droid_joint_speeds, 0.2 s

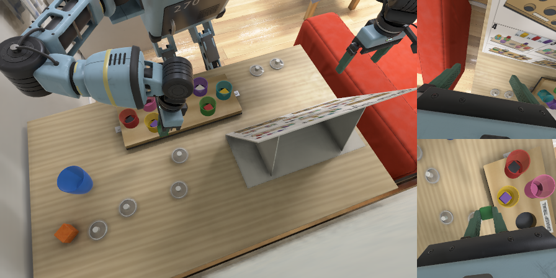R joints 126 52 -99 118 -93 104 -12, 436 -299 110, -7 -34 -94, -98 22 -1, 26. L joints 122 45 -78 89 -89 103 -144, 561 277 192, 0 -1 -100, -15 -99 1, 110. Torso joints 366. Base. Camera 784 -329 732, -37 19 -91, 48 88 -1

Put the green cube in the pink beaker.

[-0.03, 0.30, 0.10, 0.68, 0.35, 0.13, 1.15, 1.00, -0.02, 0.00, -0.01, 0.00, -0.01, -0.02, -0.01, 0.00, 0.008, 0.000, 0.000, 0.00]
